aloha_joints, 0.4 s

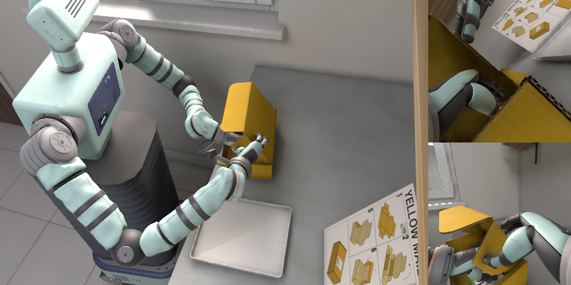R joints 45 35 -26 95 110 -59 26, 513 -26 153, -29 77 -57, 82 51 28, 52, tips 12 9 104, 17 73 105, 3 73 105. L joints 38 18 -49 108 4 -83 83, 526 2 43, 51 -8 -86, -85 13 -52, 10, tips 13 -29 104, 18 -52 105, 3 -52 105. Torso joints 240. Base. Camera 615 -694 952, -19 63 -76, 98 18 -9
[0.664, 0.322, -0.849, 1.881, 0.069, -1.456, 1.447, 0.13, 0.013, -0.029, 0.104, 0.018, -0.052, 0.105, 0.003, -0.052, 0.105, 0.779, 0.616, -0.449, 1.665, 1.927, -1.025, 0.455, 0.64, 0.012, 0.009, 0.104, 0.017, 0.073, 0.105, 0.003, 0.073, 0.105, 0.240, 0.000, 0.000, 0.000]

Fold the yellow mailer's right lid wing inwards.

[0.660, 0.327, -0.858, 1.862, 0.062, -1.440, 1.452, 0.50, 0.009, 0.001, 0.105, 0.018, -0.052, 0.105, 0.003, -0.052, 0.106, 0.810, 0.650, -0.488, 1.669, 1.955, -1.086, 0.499, 0.67, 0.013, 0.006, 0.104, 0.017, 0.073, 0.105, 0.004, 0.073, 0.105, 0.239, 0.000, 0.000, 0.000]
